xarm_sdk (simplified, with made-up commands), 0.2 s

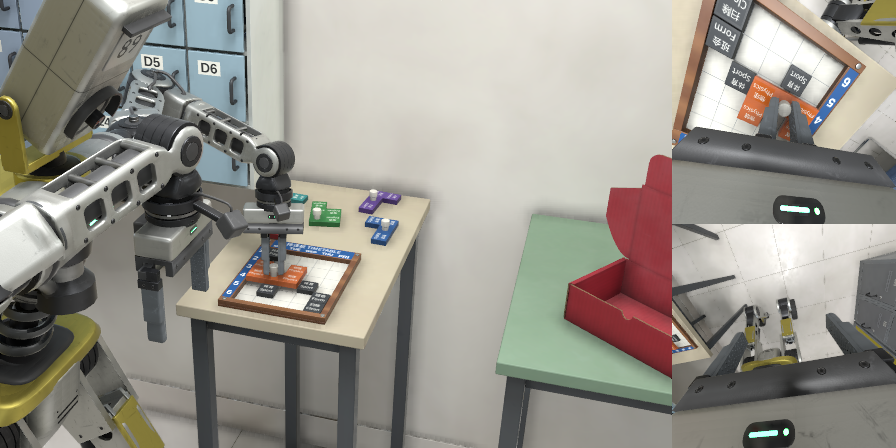R 303 -158 1110, 0 0 -100, 0 -100 0, 110. L 213 407 841, 5 -17 -98, -96 -29 0, 16. Base. Camera 747 -1018 1709, -25 86 -45, 96 29 2
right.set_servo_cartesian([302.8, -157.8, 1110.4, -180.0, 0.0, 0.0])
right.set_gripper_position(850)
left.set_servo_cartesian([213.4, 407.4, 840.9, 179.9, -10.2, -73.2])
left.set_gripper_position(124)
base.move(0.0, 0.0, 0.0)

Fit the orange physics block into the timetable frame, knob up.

left.set_servo_cartesian([213.4, 407.4, 835.9, 180.0, -10.2, -73.3])
left.set_gripper_position(0)
